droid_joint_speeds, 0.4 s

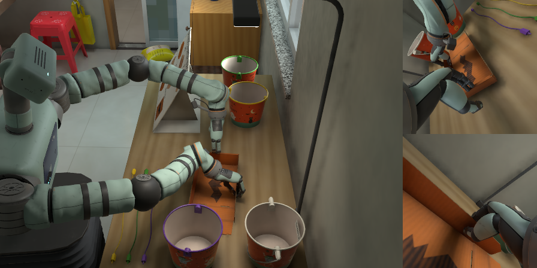R joints 96 11 -91 54 66 -85 124, 666 30 26, 21 -7 -97, 92 -32 22, 0, tips 11 35 102, 18 42 105, 1 45 104. L joints 93 53 -86 60 145 -81 -46, 615 226 71, 0 24 -97, -3 97 24, 34, tips 13 -15 104, 18 -61 105, 3 -62 105. Torso joints 188. Base. Camera 466 -904 1041, 7 78 -63, 100 -9 0

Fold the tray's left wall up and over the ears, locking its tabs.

[0.06, -0.02, 0.04, 0.02, 0.03, -0.06, -0.02, 1.00, 0.000, 0.000, 0.000, 0.000, 0.000, 0.000, 0.000, 0.000, 0.000, 0.11, 0.10, 0.02, 0.10, 0.04, -0.07, 0.18, 0.56, 0.000, 0.000, 0.000, -0.001, -0.004, 0.001, 0.000, -0.004, 0.000, 0.000, 0.000, 0.000, 0.000]
